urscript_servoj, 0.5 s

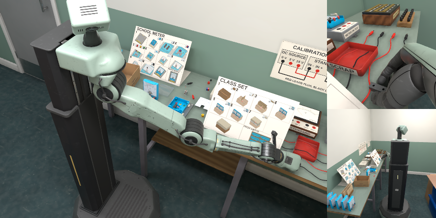R joints -15 54 33 28 -42 16, 868 336 818, 0 62 -79, 100 -1 0, 10, tips 20 35 149, 21 76 150, 8 53 90, -13 49 80. Torso joints 539. Base. Camera 626 -711 1947, -29 67 -68, 91 42 2
servoj([-0.2658, 0.9389, 0.5741, 0.4829, -0.7294, 0.2762])
rq_move(233)
set_thumb([0.020, 0.035, 0.149])
set_index([0.021, 0.076, 0.150])
set_middle([0.008, 0.053, 0.090])
set_ring([-0.013, 0.049, 0.080])
set_torso([0.539])
set_base([0.000, 0.000, 0.0000])

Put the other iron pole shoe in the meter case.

servoj([-0.2661, 0.9407, 0.5687, 0.4840, -0.7248, 0.2740])
rq_move(255)
set_thumb([0.019, 0.043, 0.149])
set_index([0.021, 0.069, 0.150])
set_ring([-0.013, 0.049, 0.079])
